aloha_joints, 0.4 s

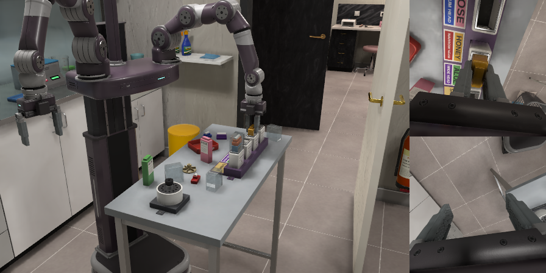R joints 59 20 25 105 0 30 -59, 245 -495 263, 0 0 -100, 0 100 0, 94. L joints 13 55 14 90 0 20 -87, 469 281 116, 0 0 -100, 96 29 0, 23. Torso joints 903. Base. Camera 1335 -962 696, -62 68 -38, 74 67 -1
[0.226, 0.955, 0.253, 1.579, 0.007, 0.350, -1.513, 0.25, 1.030, 0.350, 0.435, 1.831, 0.000, 0.527, -1.031, 1.00, 0.903, 0.000, 0.000, 0.000]

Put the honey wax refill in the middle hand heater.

[0.222, 0.961, 0.253, 1.574, -0.011, 0.350, -1.491, 0.13, 1.030, 0.351, 0.435, 1.831, 0.000, 0.527, -1.030, 1.00, 0.903, 0.000, 0.000, 0.000]
